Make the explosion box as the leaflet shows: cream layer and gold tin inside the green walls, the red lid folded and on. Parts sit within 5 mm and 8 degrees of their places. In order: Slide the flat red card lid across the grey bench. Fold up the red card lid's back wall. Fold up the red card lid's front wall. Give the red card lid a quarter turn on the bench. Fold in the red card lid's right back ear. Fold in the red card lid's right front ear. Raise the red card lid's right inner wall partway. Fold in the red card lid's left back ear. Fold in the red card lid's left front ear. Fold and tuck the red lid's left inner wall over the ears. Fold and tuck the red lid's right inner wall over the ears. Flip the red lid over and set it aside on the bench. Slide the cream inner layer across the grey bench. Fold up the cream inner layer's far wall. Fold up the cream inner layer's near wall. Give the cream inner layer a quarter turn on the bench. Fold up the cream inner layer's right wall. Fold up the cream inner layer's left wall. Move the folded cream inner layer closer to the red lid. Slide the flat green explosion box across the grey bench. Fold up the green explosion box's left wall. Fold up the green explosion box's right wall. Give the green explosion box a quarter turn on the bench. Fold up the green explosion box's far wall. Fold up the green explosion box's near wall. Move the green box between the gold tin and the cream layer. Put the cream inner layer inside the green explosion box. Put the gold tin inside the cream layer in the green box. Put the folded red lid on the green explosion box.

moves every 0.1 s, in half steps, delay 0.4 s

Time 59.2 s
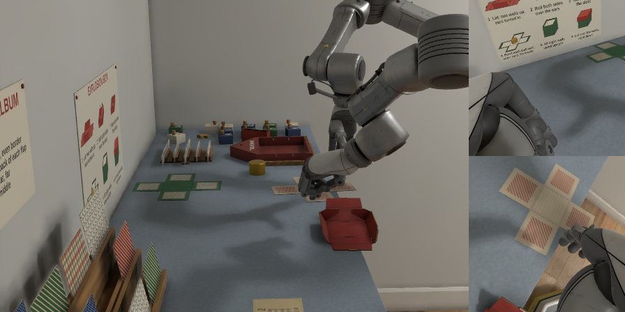C515 R560618661498587450503550586103t506461615i525642612m507643612r488643608e591523733 L541625623489590543599514496000t523451587i518447635m507453582r489457577e585535530

R480510453509444533500t501510509i500489509m500489509r500489510 L502502467507446464500
R477512447510438539500t501511508i500488509m500489509r500489509 L503500465508438458500
R475512448510436541500t501510506i500488509m500489509r500489509 L505502462509436455500
R475512448510434541500t501510504i500489508m500489508r500489508 L503502463509438455500
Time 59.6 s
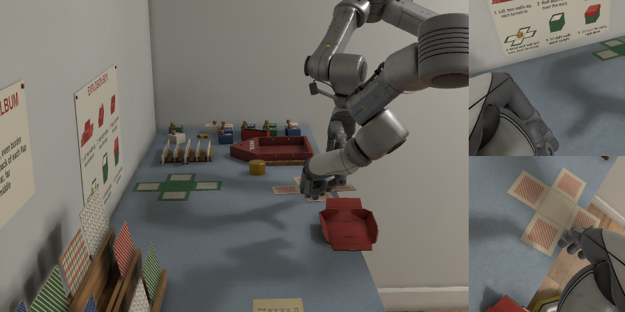C515 R558618659498587451489549587103t506463617i525638617m507638617r488638613e590521729 L542625621491590544600506508000t523452587i518448635m507453580r489457572e586533531

R477512447508434541500i500489507m500488507r500489507e486496452 L503502463509438455500e499506496
R477512446508436541500t501505501i500491505m500492504 L503504463509438455500
R477512447508436541500t501504502m500494503r500494503 L503504463509436455500
R475518448510436541500t501507504i500496502m500496502r500496502 L501510463509436455500
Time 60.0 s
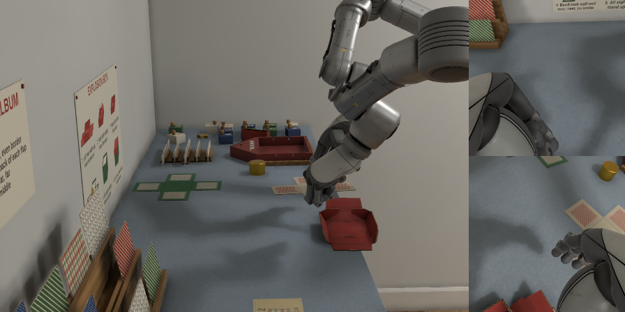C515 R553621648495590456441533574103t507476626i525624628m507625629r488625625e586520719 L542625614498588547584476549000t523452587i518448635m507453580r489457572e586532531

R476524450510434541500t501505503r500497501 L500516467509438455500
R480536459507446535500t501506503 L498530478507450464500
R489550474502466522500t500503501i500498501m500498500 L493544495505468476500
R496552489500484512500t500505501i500497501m500498500e476558493 L493550514502484489500
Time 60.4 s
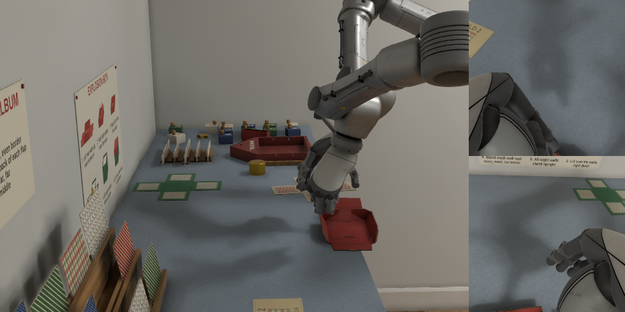C515 R547624637490590458408508538103t508483630i525614634m507614634r488615631e583521711 L542626606502584554543451576000t523452587i518448635m507453580r489457572e586535528

R500546500t500501500i500501500m500501500e482544491 L497544525
R502536502i500501500m500501500e487536495 L504536530
R502530502t500499500 L507534527e483520526
R502526502 L514526520e488512521
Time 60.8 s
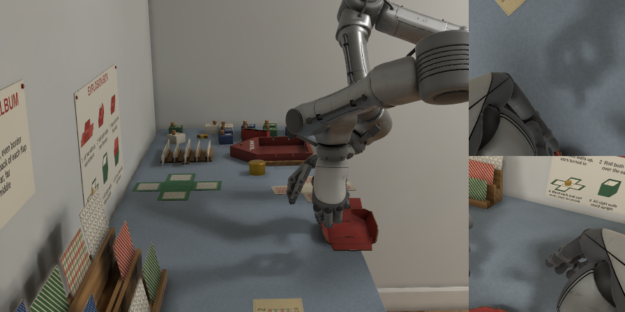C515 R543634629486590459401487505103t509491633i525611635m507611635r488612631e578531709 L541635604503581559504441581000t523452587i518448635m507453580r489457572e583544529

R502520502 L520512510
R504516501 L527498503
R504516501 L533490500
L536488505i500501500
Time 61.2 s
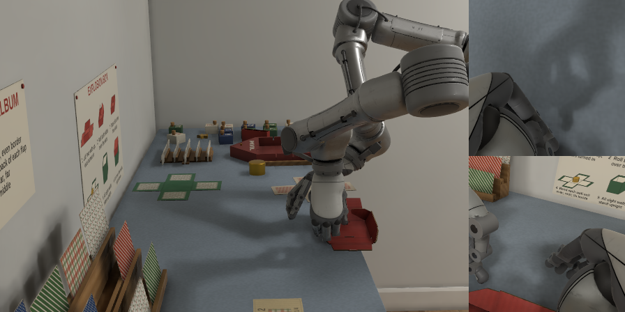C515 R543641629485590459401486505103t509491633i525611635m507612635r488612631e576537708 L541642609503581559504441581000t523452587i518448635m507453580r489457572e580547534

L534486516
L528488527
L518492537
L506498540
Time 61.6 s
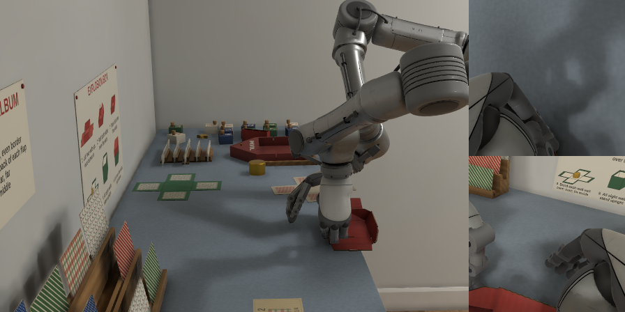C515 R543641629487590458401488505103t509491633i525611635m507612635r488612631e576537708 L547642609503581559505441581000t523452587i518448635m507453580r489457572e581545533

L495502538
L490506531
L488506521i500501500
L490504512i500501500
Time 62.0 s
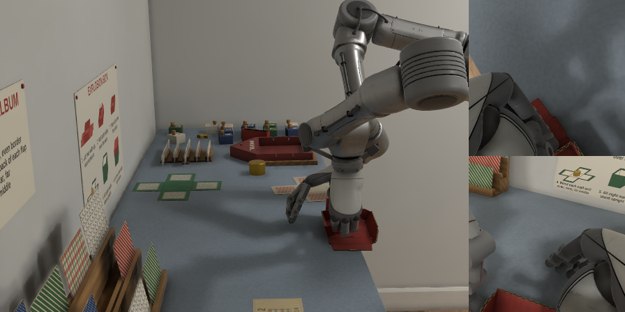C515 R543641629487590458401489505103t509491633i525611635m507612635r488612631e576537708 L552640615503581559505441581000t523452587i518448635m507453580r489457572e579544538

L495502507
L504492497
Rt500500499 L515472483
L532458467e522468465
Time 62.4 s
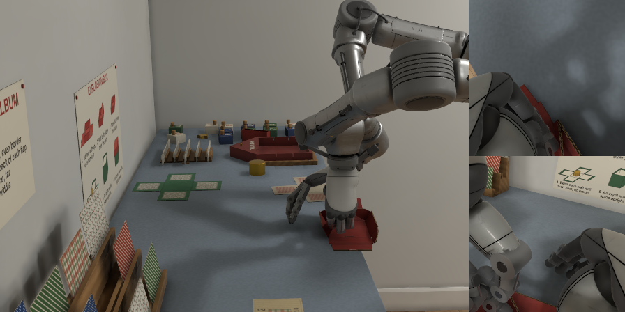C515 R543641629487590458401489506103t509491633i525611635m507612635r488612631e576537708 L550641620503581558504441581000t523452587i519448635m507453580r489457572e577546542

L552458455e531462451
L569468447i500499500e537468440
L578482443e539476439
Rt501507502 L582502453e531488451
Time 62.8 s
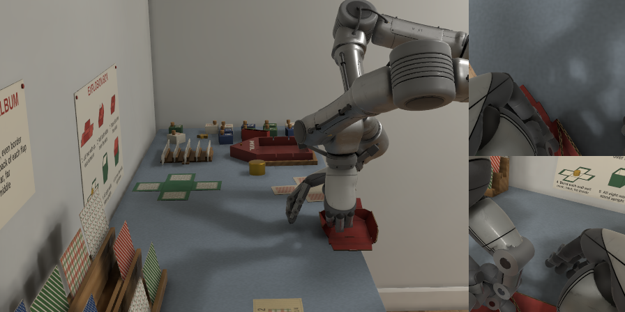C515 R543641629488590458401489505103t509491632i525611635m507612635r488612631e576537708 L552637618503581559505441581000t523452587i519449634m507453580r489457572e579542538

Rt500499500 L584524469e516502470
Rt501507502 L565540489e497516496
Rt500501500 L532550508
Rt500503501 L504542518
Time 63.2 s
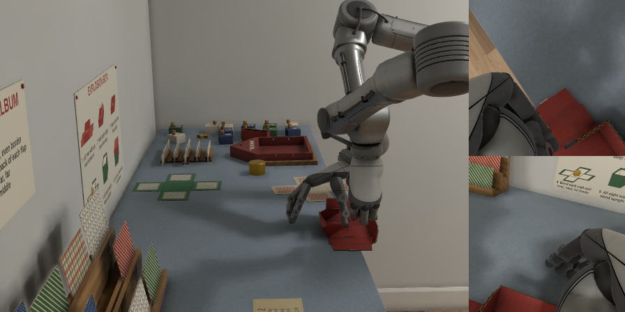C515 R543641629487590458401489505103t509491632i525611635m507612635r488612631e576537708 L565633608502581559505441581000t523452587i519449634m507453580r489457572e587537527

Rt500500499 L486522513
Rt500503501 L475500507i499497501
Rt500503501 L468490504
Rt500501501 L467488511
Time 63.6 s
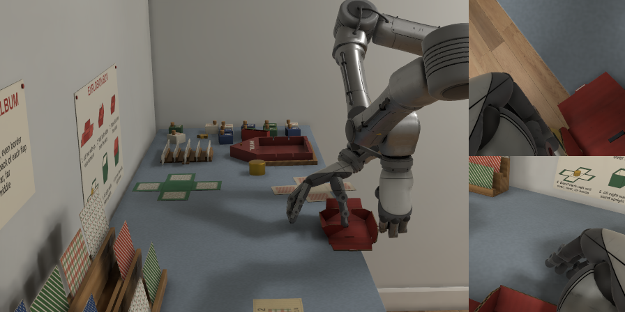C515 R543641629487590458401489505103t509491633i525611635m507612635r488612631e576537708 L576641606503581559505441581000t523452587i519448634m507453580r489457572e584541528

Rt500503501 L469488520i500499501
L478490531
Rt501504501 L487494537i500502500
L502498538i501507498
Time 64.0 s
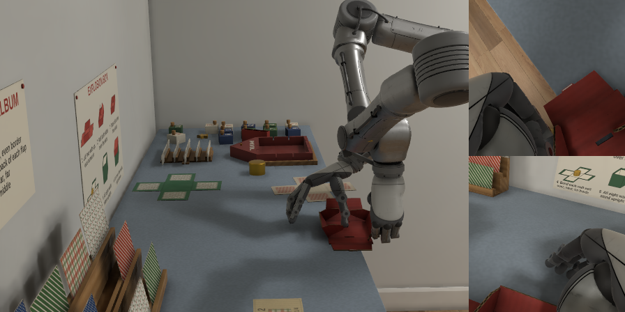C515 R543641629488590458401489505103t509491633i525611635m507612635r488612631e576537708 L570641608503581559504441581000t523452587i518445635m507453580r489457572e584542529

Rt501505501 L509502535i501507498
L516506527i501505498e487502527
L516506519i501504499e491500518
Rt501506502 L515504511e495502513
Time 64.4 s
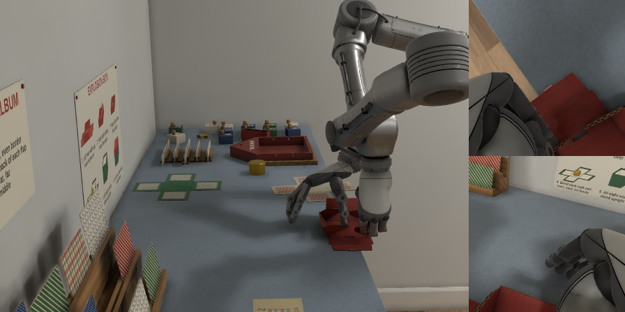C515 R543641629488590458401489505103t509491633i525611635m507612635r488612631e576537708 L566640615503581558504441581000t523452587i518445635m507453580r489457572e580542535

L509504506i500504499e496504509
Rt501505501 Li500502499
Rt501506501 Li500499500
Rt501505501 Li500501500
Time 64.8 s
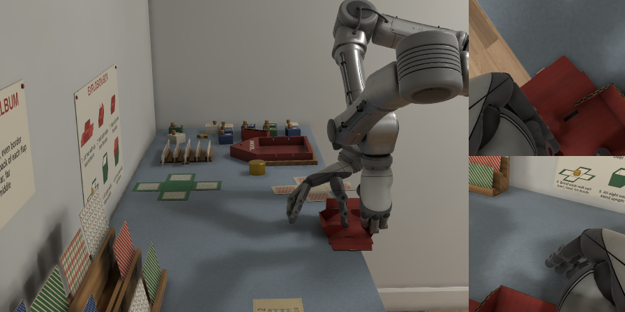C515 R543641629488590458401489505103t509492633i525611635m507612635r488612631e576537708 L569641619503581559504441581000t523452587i519451633m507453580r489457572e579542540

Rt501504501 Li499497501
R500514500 Li500499500
Li499497501
Li499497501
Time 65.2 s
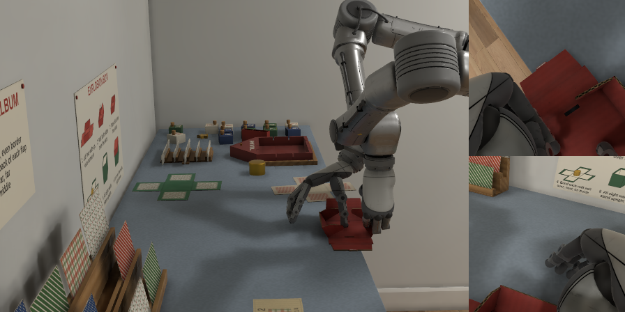C515 R543641629488590458401489505103t509492633i525611635m507612635r488612631e576537708 L570642620503581559504441581000t522453587i519452633m507453580r489457572e578542540

L500500502i499497501
hold
hold
Li499498500
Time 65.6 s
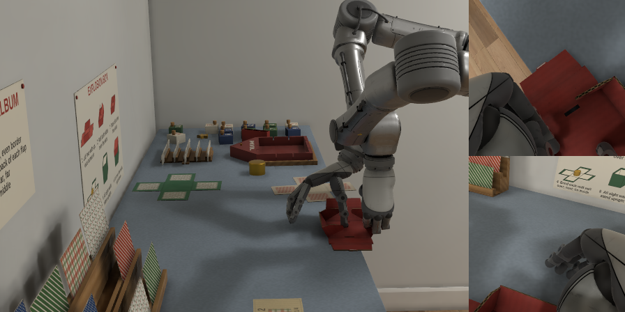C515 R543641629488590458401489505103t509492633i525611635m507612635r488612631e576537708 L570642620503581559504441581000t523452587i519450634m507453580r489457572e578542540

hold
L498496498i499497501
L490480490i499494502
L481464475i500502499
L481464447504500499500i500503499
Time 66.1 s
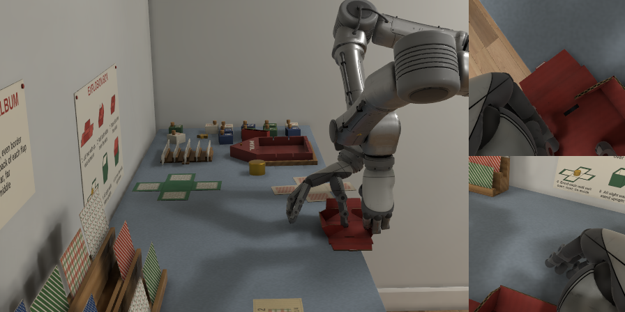C515 R543641629488590458401489505103t509492633i525611635m507612635r488612631e576537708 L570642620503581559504441581000t523452587i519448634m507453580r489457572e578542540

L486474421506502499500i500502500
L495490403508500498500i500500501
L502500400510500500500i500501500e566506403
L505508405508500500500
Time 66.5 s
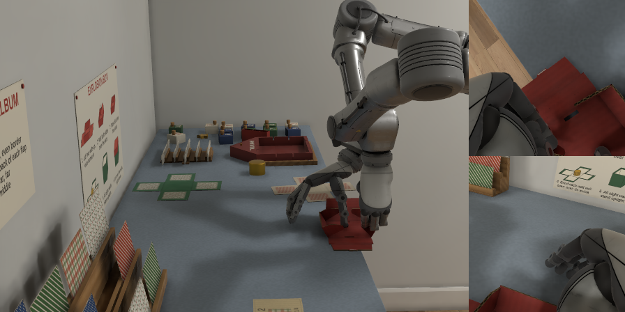C515 R543641629488590458401489505103t509492633i525611635m507612635r488612631e576537708 L566636615503581559504441580000t523452587i518448634m507453580r489457572e582539533

L507512421506500499500
L509534455504500499500
L510558488
L507564507
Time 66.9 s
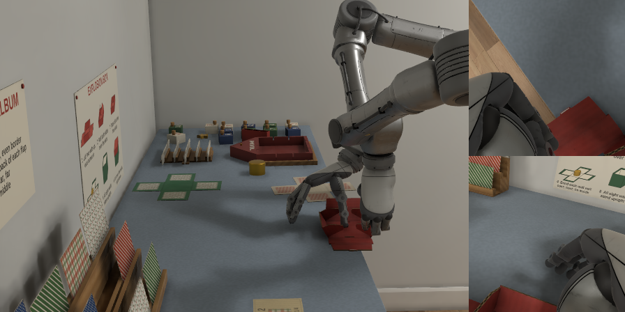C515 R543641629488590458401489505103t509492633i525611635m507612635r488612631e576537708 L566635595503576564505436576000t523452587i519448635m507453580r489457572e595540513

L504554511
L502532512
L501512514e483504518
L498500521
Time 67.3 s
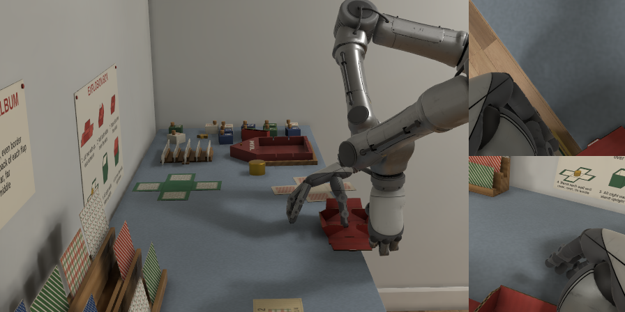C515 R543641629488590458401489505103t509491633i525611635m507612635r488612631e576537708 L568645589504575566504434575000t523452587i519448635m507453580r489457572e597546509

L498498531
L499498535
L500496533
L500482522
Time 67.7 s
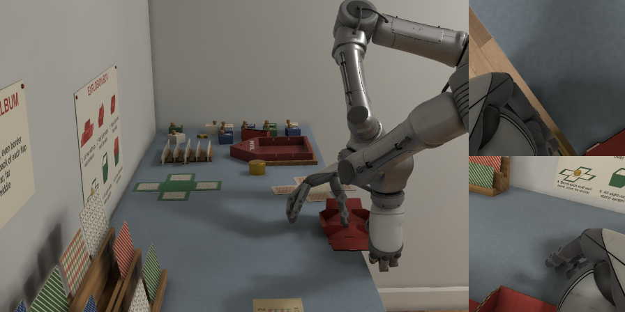C515 R543641629488590458401489505103t509491633i525611635m507612635r488612631e576537708 L568650591504575566504434575000t523452587i519448635m507453580r489457572e594548513

L502468512
L500460508
L496462509
L483462516
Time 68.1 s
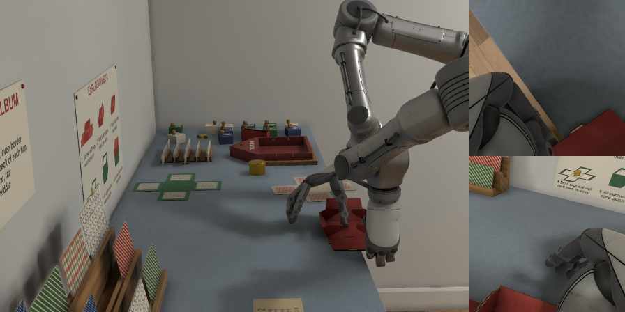C515 R543641629488590458401489505103t509491633i525611635m507612635r488612631e576536708 L568648598504575566504434575000t523452587i518448635m507453580r489457572e590548517

L468460523
L464460532i500503499
L467464541e480484533
L477470547e476486542
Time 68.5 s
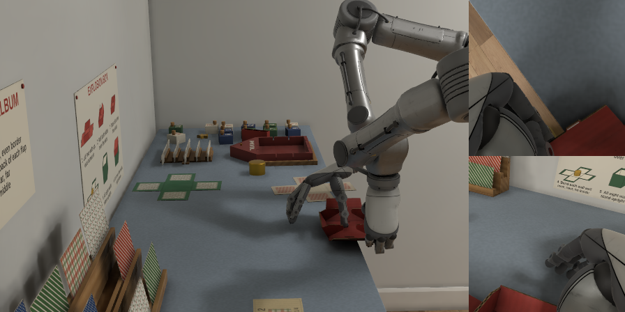C515 R543641629488590458401489505103t509491633i525611635m507612635r488612631e576537708 L567642600504575566504434575000t523452587i518447635m507453580r489457572e591544517

L487474547i501503499
L496468529i501503499
L498456502498500500500
R502504500 L500448461488500500500i500503499
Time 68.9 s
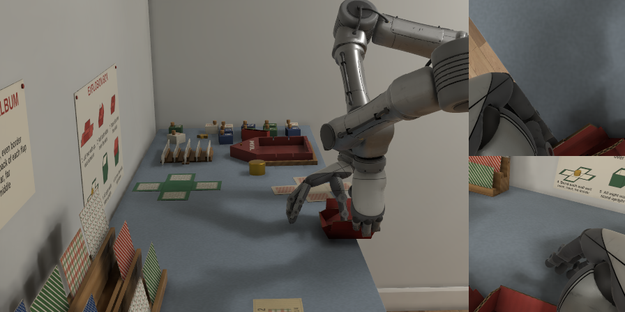C515 R543641629488590458401489505103t509491633i525611635m507612635r488612631e576536708 L560634606504575566504434575000t523452587i518447635m507453580r489457572e587541524

R502494500 L499446433478500502500
R500478500 L498452427474500501500i499499500
R502462502t500501500 L498462439476500501500
R502450502t500497500 L501476463i500498501e510478500
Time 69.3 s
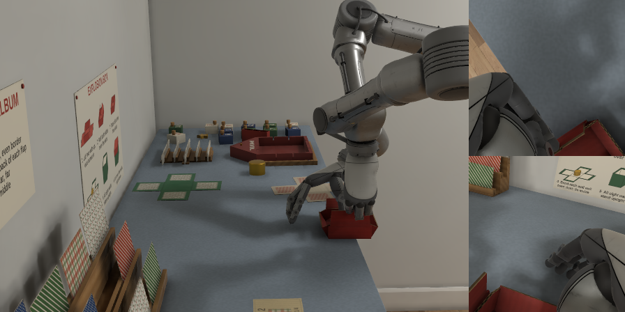C515 R543641629488590458401489505103t509492633i525611635m507612635r488612631e576536708 L559625608504578563504437578000t523452587i519450634m507453580r489457572e588536524

R509448502498500500500t499496500 Li500498501
R533464503490500492500t499494499i500503499m500503499r500503499
R561486508481498486500t499492496i500507496m500507496r500507497e511502547
R569502511476498482500t499489494i500512494m500509495r500510495e508520551 L500500502498500500500
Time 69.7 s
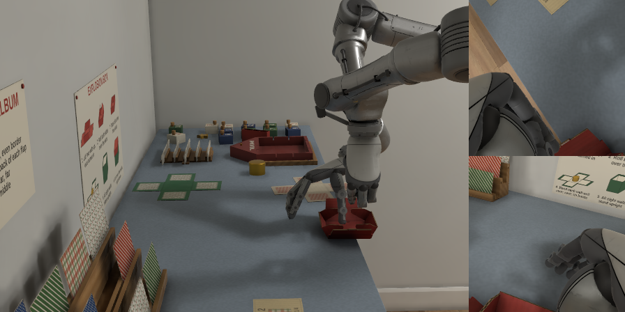C515 R543635629485590459401486505101t509494634i525611635m507612635r488612631e578532709 L558617595503586551505449586000t522452587i519451634m507453580r489457572e593529521

R565508509478498484500t499488494i500511493m500511494r500511493
R542506504488500490500t499489495i500510493m500510494r500508494
R516502501495500495500r500506495
hold
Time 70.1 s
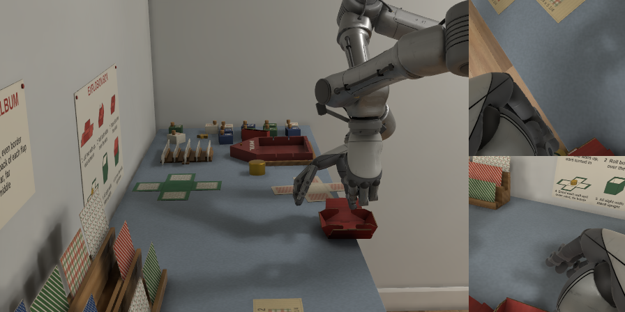C515 R551630630491587451400493506103t508487632i525615633m507616633r488617630e581530717 L558618595503586551505449586000t523452587i519449634m507453580r489457572e594529522

hold
Li499499500
Lt499501511i498485504m499499505r500500501
Lt495512533i498455503m498487524r499497516
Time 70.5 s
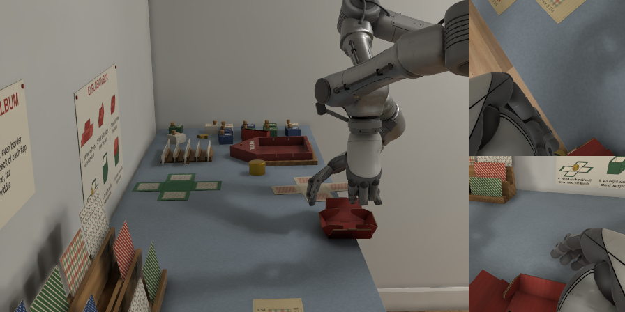C515 R558631630497583444400500506103t507476626i525627626m507627627r488627622e581533721 L558618595503587550505450586000t523452587i519449634m507453580r489457572e593529522

Lt489540545i501430491m498451541r498471543
Lt486571528i506425475m500416529r497424544
Lt488573500i507452476m501423510r499408521
Lt493550484i506477484m502453493r502432497
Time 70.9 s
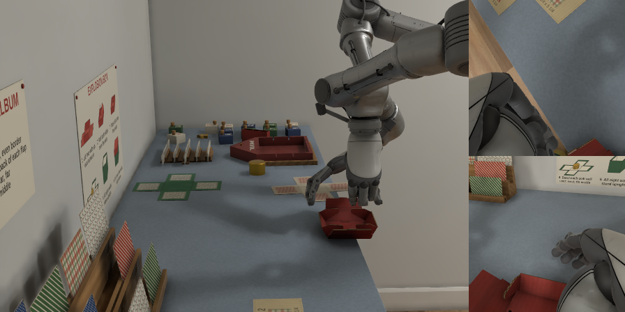C515 R558631630497583444400500506103t507475626i525627625m507628626r488628622e581533721 L558618595503587550505450586000t521453599i517433638m506451588r489457575e593529522

Li503495495m501484494
Lt499510491i502496496m501491495r502489493
Rt500501500m500499500r500501500 Lt500502497i501500499m500496499r500495498
R502508502i500499501r500499501 L502500500t501493507i500506505m500502503r500501503
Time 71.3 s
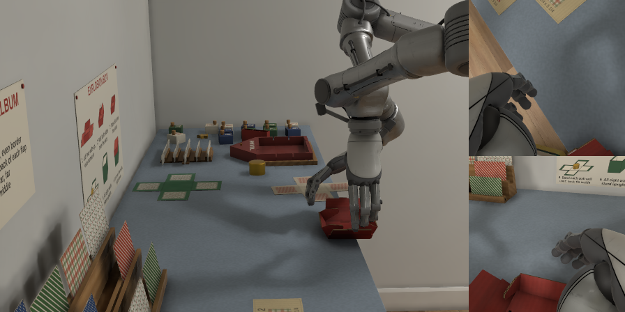C515 R558631630497583444400500506103t507475626i525627625m507628626r488628622e581533721 L558618595503586550505450586104t507529624i523361616m506366617r487369616e593529522

R502524500 L500504498498500500500t501488510i500510510m500508508r500508508
R500534500500498500500 L497508495t501488509i500512511m500511510r500511510
R500534500 L495510493496498499500t501489504i500511509m500511509r500511509
R502524502 L495510493494498499500t501490504i500511508m500511509r500511509
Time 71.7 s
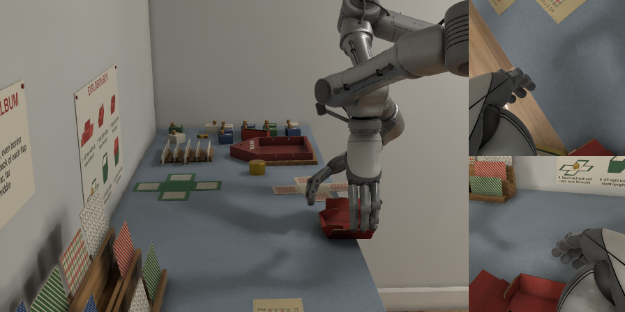C515 R558633630497583444400500506103t507477626i525627626m507627626r488628622e581533721 L558618595503587550505450586104t506534620i525362616m506361616r489361612e593529522

R502512502t500501500i500499500 L495510493494498501500i500511507m500511508r500511508
Rt501504502i500496503m500496503r500497503 L496510493496498501500t500496501i500512507m500511507r500512507
Rt501507504i500493505m500493505r500493505 L496510493496498501500t500499500i500512506m500512506r500512506
Rt501510506i500490507m500490507r500490506 L495512493496498501500t500498500i500511504m500511504r500511504
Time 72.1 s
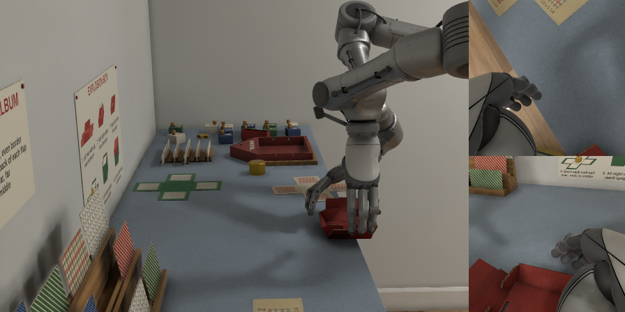C515 R558639630498583444400500505103t507477626i525626626m507627626r488627622e579540721 L556620593503588548504452588104t507522627i525374627m506373626r489373623e592529523

Ri500489506m500489506r500489506 L493512493494498501500t501494503i500511502m500511502r500511502
Rt500499500i500495503m500489505r500489504 L495512493t501494504i500509501m500510501r500511500
Rt498503500i499493501m500499498r500496502 L495510495496498501500t501492504i500509500m500510500r500511500
Rt498518504i499489502m500499498 L495512495496498501500t501491502i500509500m500510500r500510500
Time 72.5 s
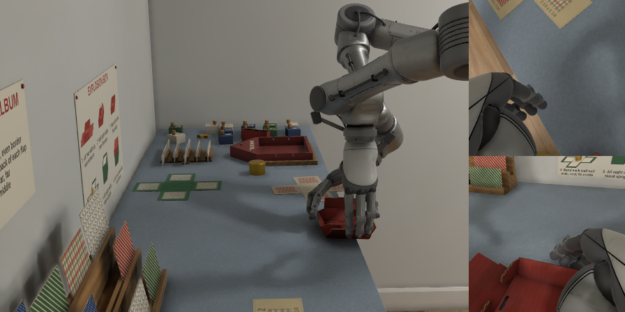C515 R558639630498583444400500505103t508483630i525621631m507621631r488621627e579540721 L555622591502589545503455589104t508517629i525389635m506387634r489387631e591530523

Rt499531505i499482503m500498498 L495512495496498501500t502489501i500511500m500511500r500511500
R500500500t498528505i499485503m500494501 L497514496t502490500i500511500m500511500r500511500
R496500501t498529500i499478503m500485504r500498501 L498514498496500501500t501491500i500511500m500511500r500511500
R488500500500498502500t497522501i499478501m500483503r500494501 L498516500t502491500i500511500m500511500r500511500
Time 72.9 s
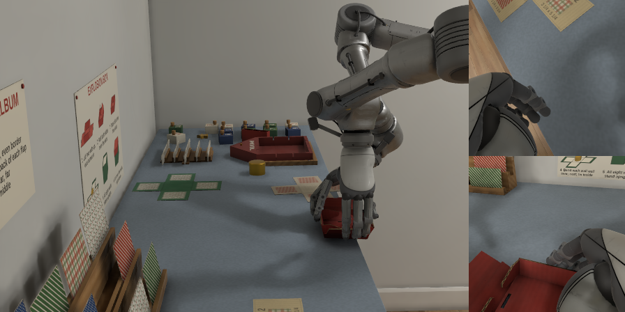C515 R558639630498583444400500505103t509489632i525610634m507615632r489613631e579540721 L553626590501591542502458591088t509506634i525403636m506402635r489403631e590531525

R482500502500496502500t496515502i500480501r500491500 L498516502t502490500i500511500m500511500r500511500
R480500502500496500500t496509502i500486500m500493500r500489500 L501516504500498500500t502489500i500511500m500512500r500511500
R478500502500496500500t496507501i500491500m500498500r500490500e501494496 L501514504t502489500i500511500m500512500r500511500
R482500502t497506501i499495500m500501500r500491500e499496496 L501514506t502489500i500511500m500511500r500511500
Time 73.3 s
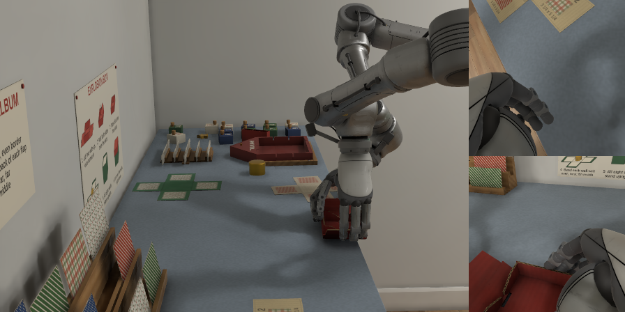C515 R557639630498583444400500504088t510500635i525604636m507605635r489611631e579540721 L552629589501591540502460591065t511496634i525415636m506414635r489415631e589533526

R486500501t497504500i499497500m500502500r500499500e499500494 L501514506t502489501i500506500m500505500r500505500
R494504499t497503501i500499500m499499500r500499500 L503512505t502489501i500504500m500505500r500504500
R500510500t498503501m499499500 L503510504t502489500
R502508500t499502501i500499500 L503506504t501495500i500502500m500501500
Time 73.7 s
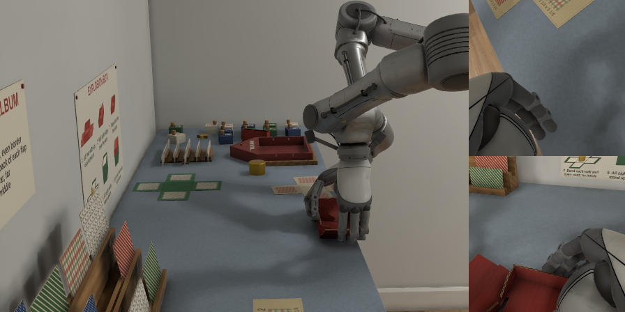C515 R552639630500583444400501502091t509493634i525599636m507601635r489600631e579538720 L552633590500591540501460591035t513481634i525430636m506430635r489430631e587535527

Rt499503501i499499500 Lt501490497i499506498m500503499
R502502500t499503501i499500500r500500501 Lt500499500i500500499m501500500
Rt500504501m500501500r500499500 Lt501497500i500499500
Rt500503501r500501500 Lt500494499i500502500m500501500
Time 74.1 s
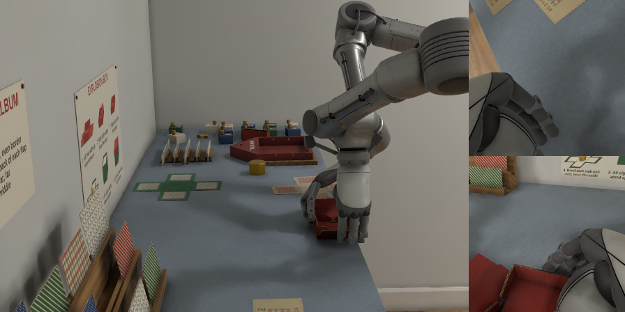C515 R552640630499583444400500502094t509490633i526600635m506601635r489601631e579539720 L552635591500591540501460591022t515470634i525433636m506433635r489432631e586537528

Rt499508502i500498500m500497500r500501500 Lt501482495i499510497m499505498
Rt499509502i500496500m500498500r500499500 Lt500501500i500499500m500499500
Rt499509502i500497500m500497500r500499500 Lt499505502m500498501
Rt498508502r500499500
